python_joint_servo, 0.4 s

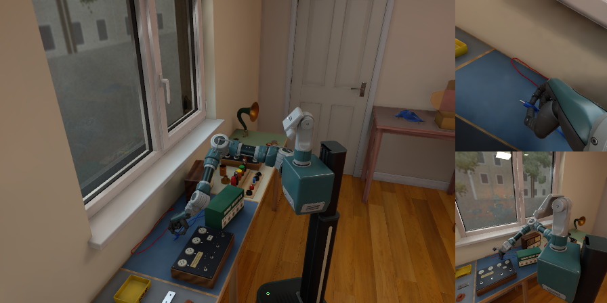R joints 100 30 -123 98 -130 58 -60, 625 -70 44, 10 22 -97, 89 -46 -1, 0, tips 18 36 106, 19 55 108, 7 45 63, -10 42 57, -22 42 52. Torso joints 626. Base. Camera 613 1135 1084, -17 -88 -45, -98 20 -1
arm.servo_j([1.737, 0.523, -2.147, 1.703, -2.270, 1.006, -1.051])
arm.gripper.move(0.000)
arm.move_thumb(0.018, 0.036, 0.106)
arm.move_index(0.019, 0.055, 0.108)
arm.move_middle(0.007, 0.045, 0.063)
arm.move_ring(-0.010, 0.042, 0.057)
arm.move_little(-0.022, 0.042, 0.052)
torso.move(0.626)
base.move(0.000, 0.000, 0.000)

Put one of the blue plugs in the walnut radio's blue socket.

arm.servo_j([1.928, 0.730, -2.089, 1.936, -2.074, 1.179, -0.972])
arm.move_thumb(0.020, 0.052, 0.096)
arm.move_index(0.023, 0.038, 0.095)
arm.move_ring(-0.011, 0.042, 0.057)
arm.move_little(-0.021, 0.042, 0.051)
